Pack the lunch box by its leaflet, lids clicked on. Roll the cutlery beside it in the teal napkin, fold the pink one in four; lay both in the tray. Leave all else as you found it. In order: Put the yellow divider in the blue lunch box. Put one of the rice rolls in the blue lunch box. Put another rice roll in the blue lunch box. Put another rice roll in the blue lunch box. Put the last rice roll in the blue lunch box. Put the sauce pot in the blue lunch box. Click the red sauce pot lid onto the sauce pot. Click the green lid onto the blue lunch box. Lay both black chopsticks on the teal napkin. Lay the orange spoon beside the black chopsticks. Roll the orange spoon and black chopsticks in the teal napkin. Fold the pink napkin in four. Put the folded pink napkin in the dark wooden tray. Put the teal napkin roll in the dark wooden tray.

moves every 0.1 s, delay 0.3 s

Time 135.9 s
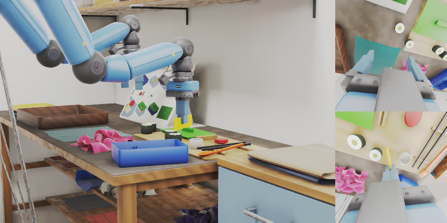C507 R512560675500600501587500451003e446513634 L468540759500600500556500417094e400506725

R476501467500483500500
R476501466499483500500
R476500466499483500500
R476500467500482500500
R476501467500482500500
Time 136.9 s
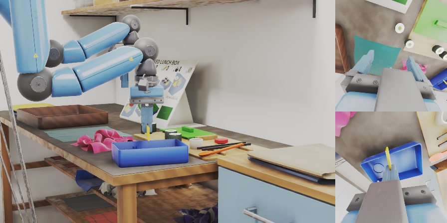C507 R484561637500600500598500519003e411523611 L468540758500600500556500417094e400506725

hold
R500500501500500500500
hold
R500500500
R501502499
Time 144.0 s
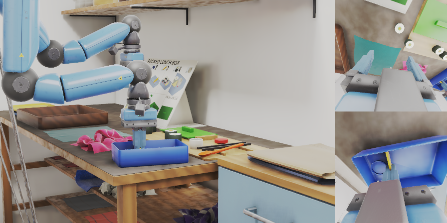C507 R481576632500600500596500527003e404522609 L468540759500600500556500417094e400506725

hold
R501500500500500500513
hold
hold
R499500500
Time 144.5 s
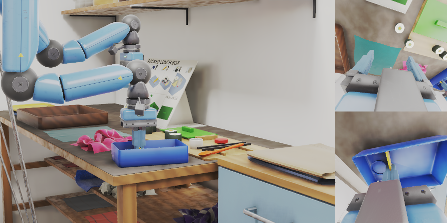C507 R481576632500600500596500527003e404522609 L468540758500600500556500417094e400506725

hold
hold
hold
hold
R500492500
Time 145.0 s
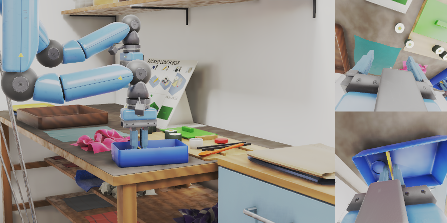C507 R481576632500600500596500527016e404522609 L468540758500600500556500417094e400506725

R500483500
R501475500
R501472503500500500507
R507476515
R513483529500500500514
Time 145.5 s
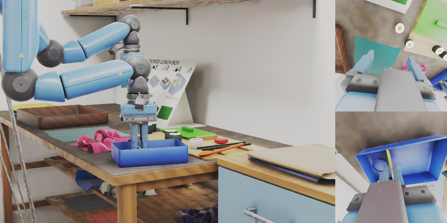C507 R481571632500600500596500527016e404522609 L468540758500600500556500417094e400506725

R517491537
R518496541500500501520
R518498542
R519498542500500500506
R519498542
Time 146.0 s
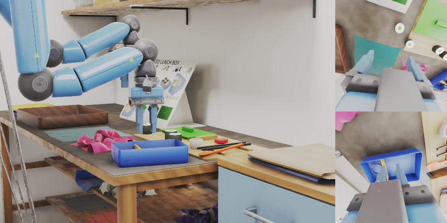C507 R487562645500600500596500527035e414523612 L468540758500600500556500417094e400506725

R518498542501500500507
R518498541
R519498541501500499506
R519498542
R517497541500500500503
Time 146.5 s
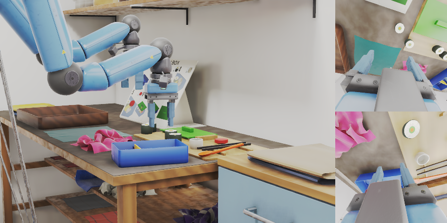C507 R497561668499600499596501527049e431520624 L468540758500600500556500417094e400506725

R513497532
R510498521
R505499510
hold
hold
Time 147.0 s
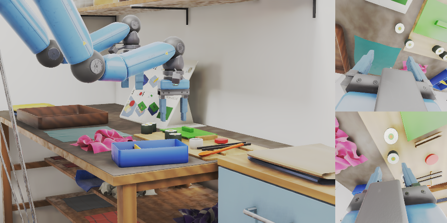C507 R506560688499600499596501527058e445513638 L468540759500600500556500417094e400506725

hold
R500500500
R500503500 L500502500
R500509500e499509499 L500509500e500509500
R499516500e499518499 L500516500e500518500
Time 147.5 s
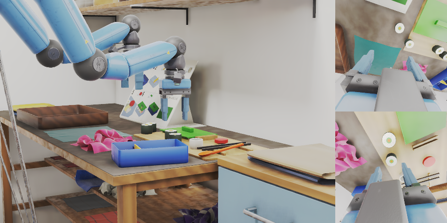C507 R507560690500600500596500527058e446511640 L468540758500600500556500417094e400506725

R499520500e499522499 L500520500e500522500
R500518500e500519500 L500517500e500519500
R501512500e500513500 L500512500e500513500
hold
hold
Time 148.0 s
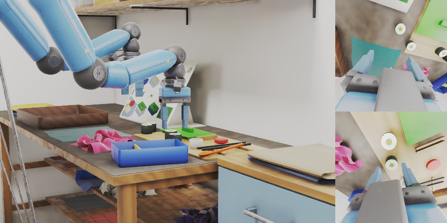C507 R507567690500600500596500527058e446518640 L468547758500600500556500417094e400512725

R499499499
hold
hold
R500506500500500500497
R500511500
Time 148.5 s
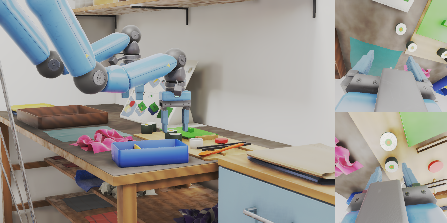C507 R507569690500600500596500527058e446521640 L468549758500600500556500417094e400515725

R499513500
R500511500501500500497
R500507499
hold
hold
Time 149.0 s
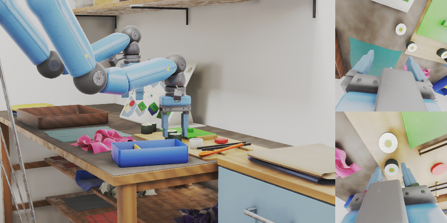C507 R507574690499600500596501527052e446521639 L468549759500600500556500417094e400515725

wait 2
R499500500500500499497
R500500500500500499496
R500499500
R500499500500500500497
hold
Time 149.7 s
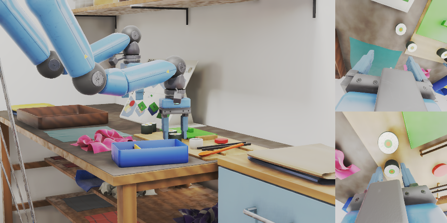C507 R507575690500600500596500527052e445521639 L468549759500600500556500417094e400515725

R500500500500500501497
hold
R500500500500500500497
hold
hold
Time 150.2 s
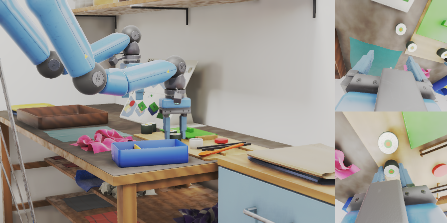C507 R507575690500600500596500527042e446521639 L468549759500600500556500417094e400515725

hold
R499500500500500500497
R499500500500500500496
R500500500500500500509
R500500500500500500497
R500500500500500500496
R500500500500500500509
